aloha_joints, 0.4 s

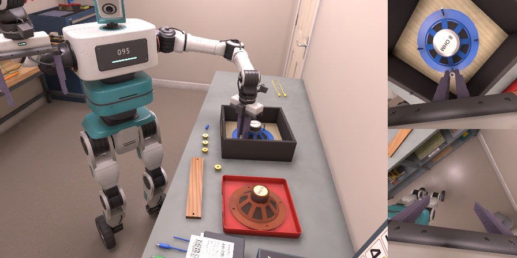R joints -2 119 36 116 -47 103 -139, 297 -325 360, 0 0 -100, 0 -100 0, 128. L joints 74 59 -78 94 -98 89 -49, 482 344 63, 0 0 -100, 99 11 0, 15. Torso joints 401. Base. Camera 1121 -373 717, -67 49 -55, 58 82 2
[1.293, 1.023, -1.361, 1.634, -1.717, 1.550, -0.860, 0.12, -0.027, 2.085, 0.632, 2.024, -0.829, 1.800, -2.418, 1.00, 0.401, 0.000, 0.000, 0.000]

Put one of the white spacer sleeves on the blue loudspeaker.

[1.274, 1.020, -1.368, 1.627, -1.728, 1.527, -0.862, 0.09, -0.027, 2.086, 0.632, 2.024, -0.829, 1.800, -2.418, 1.00, 0.401, 0.000, 0.000, 0.000]
